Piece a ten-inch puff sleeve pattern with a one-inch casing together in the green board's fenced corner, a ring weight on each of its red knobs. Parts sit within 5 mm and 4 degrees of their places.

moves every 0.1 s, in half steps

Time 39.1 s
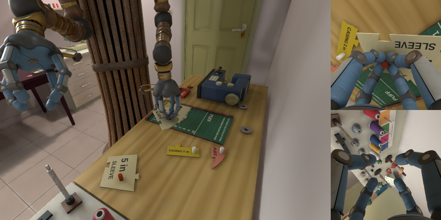C533 R422545334526567430500428431059t500460679i539500679m500539679r461500679e388523483 L500614412505598483411512544009t500513678i514500678m500484678r486500679e493522524

L557500536500536500500
L557498536500536500500
L558498535499536499500
L557500536499536499500e527490524
L557502536501538499500
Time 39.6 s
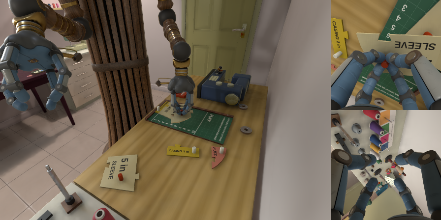C533 R422545334526567430500428431059t500460679i539500679m500539679r461500679e388523483 L517615422499598482432512572009t500513678i514500678m500484678r486500679e499519533

L555504535501536499500
L555508535500536500500
L554516533500536500500
L550524529500536500500
L534530522500530500500
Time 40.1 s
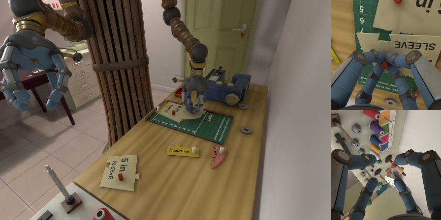C533 R422545334526567430500428431059t500460679i539500679m500539679r461500679e388523483 L531619431493598484461512591009t500513678i514500678m500484678r486500679e506517536

L518532513499524499500
L507528507500516497500e517500491
L500520503501508499500
L497510503
hold
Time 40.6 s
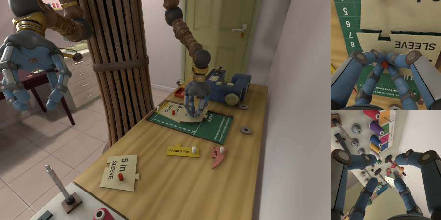C533 R422545334526567430500428431059t500460679i539500679m500539679r461500679e388523483 L533626432491598485471512595009t500513678i514500678m500484678r486500679e509517534

L499498501499500499500
hold
hold
L494502500t500479486r533501476
L494508500500502500500
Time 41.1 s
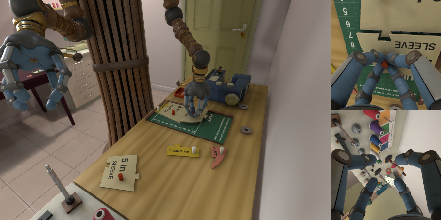C533 R422545334526567430500428431059t500460679i539500679m500539679r461500679e388523483 L533626432492598484471512595009t500513678i514500678m500484678r486500679e509517534

L496512501
L499510501499502499500
L500506506
L500502508
L500502506
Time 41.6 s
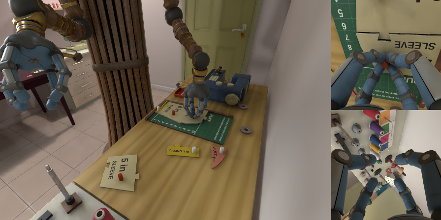C533 R422545334526567430500428431059t500460679i539500679m500539679r461500679e388523483 L533629432492598484472513595009t500513678i514500678m500484678r486500679e509517534

L499502504
L499502504
L497502503
L497504503
L497504503
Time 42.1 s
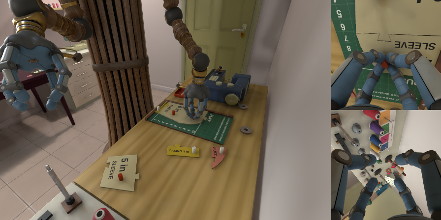C533 R422546334526567430500428431059t500460679i539500679m500539679r461500679e388523483 L533630433492598484472513595009t500513678i514500678m500484678r486500679e509518534

L496502504
L494500503
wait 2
L497502503t500484490i475501484m500525484r526501483
Lt500495497i491500495m500509495r509500495
Lt500501500i501500500m500499500r499500500
Lt500501500i501500500m500499500r499500500
Lt500502500i501500500m500499500r499500500
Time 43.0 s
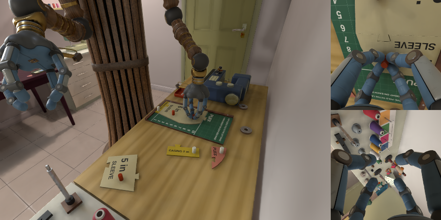C533 R422545334526567430500428431059t500460679i539500679m500539679r461500679e388523483 L532630433492598484472513595013t500514678i516499679m500482679r483499679e508517534

Lt500502499i502500499m500499499r498500499
Lt500506500i505500499m500496499r495500499
Li506501500m500495500r494501500
Lt500505501i504501501r496501500
Lm500499501
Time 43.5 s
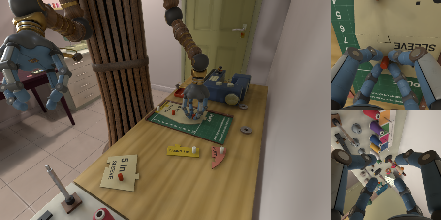C533 R422545334526567430500428431059t500460679i539500679m500539679r461500679e388523483 L532630433492598484472513595025t500521678i522500679m500476679r478500678e508518534

hold
hold
L500486500t500506500i506500500m500495499r494500500
L500474500500498500500t500509500i509500500m500492499r491500500
L500464503497492500500i508500500r492500501
L499458501497488500500
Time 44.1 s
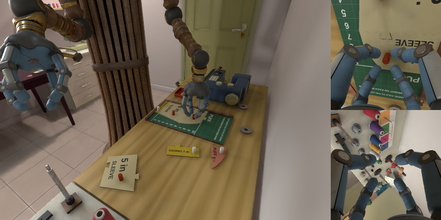C533 R422546334526567430500428431059t500460679i539500679m500539679r461500679e388523483 L533626433492598483470514594039t500530679i529500679m500471678r471500678e508517536

L497458503494478497500
L497462500490470496500
L500468494484468493500
L501474487480468492500
L501480482480470492500
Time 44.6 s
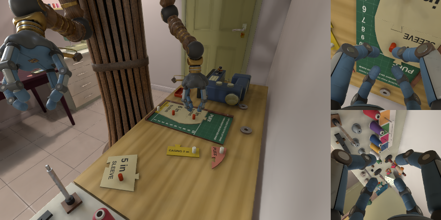C533 R422545334526567430500428431059t500460679i539500679m500539679r461500679e388523483 L533616431503596471447526581042t500531679i531500679m500469678r469500679e501514545

L504486479480472492500
L507492476477472492500
L507498476474472492500
L505500474473474493500
L505500474473474496500
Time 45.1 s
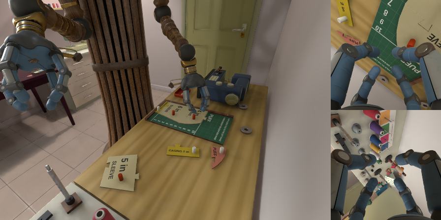C533 R422545334526567430500428431059t500460679i539500679m500539679r461500679e388523482 L536614423520587454430545556042t500531679i531500679m500469678r469500679e490514547

L507500473476472499500
L510500470476472502500
L510502467477472506500
L511500466479472510500
L511500466480474514500
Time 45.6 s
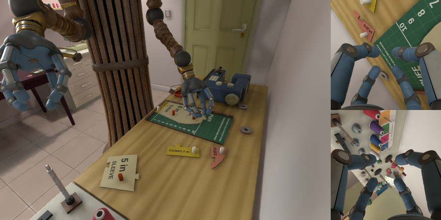C533 R422546333526567430500428431059t500460679i539500679m500539679r461500679e388523482 L540614414531576443417551524042t500531679i531500679m500469678r469500679e479517540

L514500466485474519500
L515498465487474521500
L514498463487474521500
L512500465487474521500
L514498463486472523500
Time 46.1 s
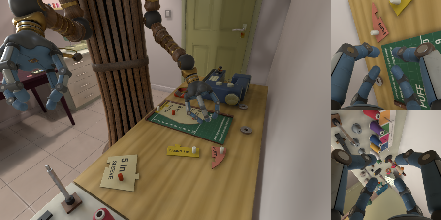C533 R422545334526567430500428431059t500460679i539500679m500539679r461500679e388523483 L544614403531574441406535494042t500531679i531500679m500469678r469500679e477521529

L512498465490474524500
L512498465495476526500
L514500466497476528500
L515500467499478530500
L512500467502478530500
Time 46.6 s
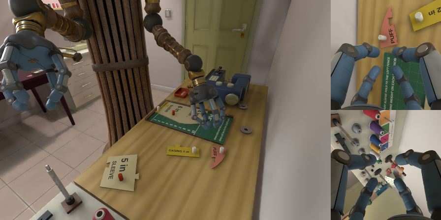C533 R422546334526567430500428431059t500460679i539500679m500539679r461500679e388523483 L548615393525579444405509470042t500531679i531500679m500469678r469500679e479524516

L512500467503478528500
L512500467503478528500
L514502469504478530500
L514504469506476528500
L515504467504476527500
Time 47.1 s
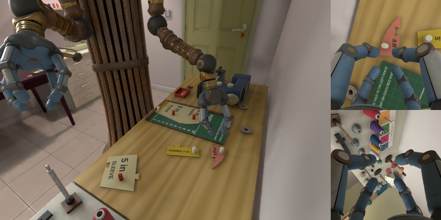C533 R422545334526567430500428431059t500460679i539500679m500539679r461500679e388523483 L551616384514586451416484449042t500531679i531500679m500469678r469500679e486526501

L514508469503474525500
L512512470502474524500
L510512473499476518500
L507512479497478514500
L503512486499482510500
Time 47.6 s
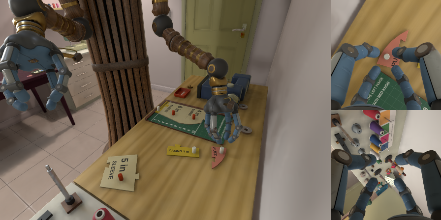C533 R422546334526567430500428431059t500460679i539500679m500539679r461500679e388523483 L555620375507588454435469431042t500531679i531500679m500469678r469500679e493525490

L503508491499488507500
hold
hold
hold
hold
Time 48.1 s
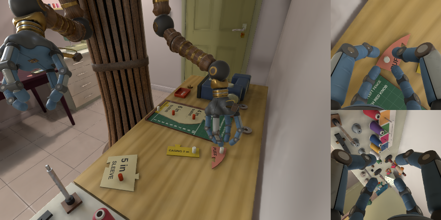C533 R422545334526567430500428431059t500460679i539500679m500539679r461500679e388523483 L555621374507588454440466427042t500531679i531500679m500469678r469500679e494525488

L497516500t500498500i497500500m500502501r503500500
L496534499t500496500i495500500m500504501r505500500
L496538499t500496500r506500500
L497534500t500496500i495500500m500506500r506500500
L497524503t500496500i495500500m500506499r506500499
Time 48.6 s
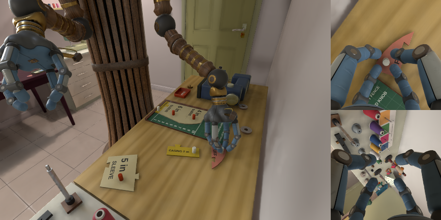C533 R422546333526567430500428431059t500460679i539500679m500539679r461500679e388523483 L555631374507588454440467428032t500526679i525500679m500474679r476500679e496525485

L497514503t500496500i495500500m500506499r506500499
Lt500496501i495500500m500506500r506500500
Lt500496500i495500500
Lt500495500i494500500m500505500r505500500
Lt500494500i494500500m500506500r506500500
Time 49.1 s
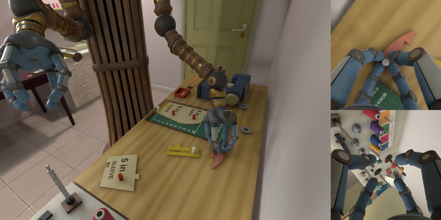C533 R422545334526567430500428431059t500460679i539500679m500539679r461500679e388523483 L555632374507588454440467428018t500519679i518500680m500481679r483500679e497524484

Lt500495500i494500500m500506500r506500500
Lt500499500i497500499m500502499r502500499
Lt500491494i485500491m500514491r515500491
Lt500482488i472500481m500526482r527500481
Lt500477484i465500474m500534475r535499474
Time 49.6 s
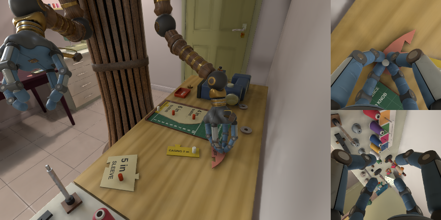C533 R422545334526567430500428431059t500460679i539500679m500539679r461500679e388523483 L555632374507588454440467428011t500515678i516500679m500485678r485501679e497524484

Lt500478486m500532477r534499475
Lr533499476
L499488501m500532477
L499474501t500480487
L499456507501502499500t500485490i474501482m500526483r527499482
